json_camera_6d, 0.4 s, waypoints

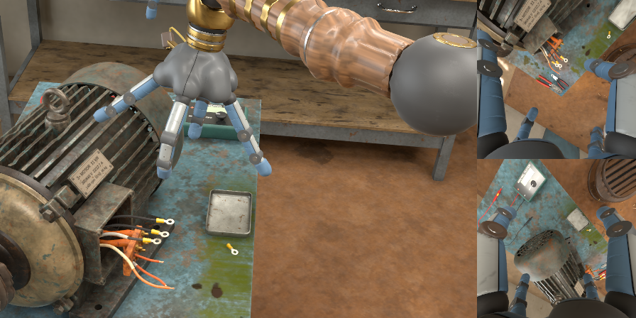R -72 -298 1529, -6 81 58, -5 58 -82, 195, tips 0 -110 179, 109 0 179, 0 109 179, -109 0 179. L -94 -16 1190, -23 86 44, 23 -39 89, 140, tips 0 84 179, 141 0 162, 0 -76 179, -141 0 162. Camera 1076, 6 -81 -58
{"right": {"position": [-0.072, -0.298, 1.529], "rotation": [0.997, 0.081, -0.005, -0.051, 0.577, -0.815], "gripper": 0.195, "thumb": [0.000, -0.110, 0.179], "index": [0.109, 0.000, 0.179], "middle": [0.000, 0.109, 0.179], "ring": [-0.109, 0.000, 0.179]}, "left": {"position": [-0.094, -0.016, 1.190], "rotation": [-0.944, -0.311, 0.107, 0.230, -0.394, 0.890], "gripper": 0.140, "thumb": [0.000, 0.084, 0.179], "index": [0.141, 0.000, 0.162], "middle": [0.000, -0.076, 0.179], "ring": [-0.141, 0.000, 0.162]}}

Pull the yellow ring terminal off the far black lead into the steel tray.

{"right": {"position": [-0.072, -0.298, 1.529], "rotation": [0.997, 0.082, -0.005, -0.051, 0.577, -0.815], "gripper": 0.195, "thumb": [0.000, -0.110, 0.179], "index": [0.109, 0.000, 0.179], "middle": [0.000, 0.109, 0.179], "ring": [-0.109, 0.000, 0.179]}, "left": {"position": [-0.101, 0.001, 1.258], "rotation": [-0.905, -0.392, 0.163, 0.293, -0.298, 0.908], "gripper": 0.109, "thumb": [0.000, 0.070, 0.179], "index": [0.146, 0.000, 0.157], "middle": [0.000, -0.056, 0.179], "ring": [-0.146, 0.000, 0.157]}}
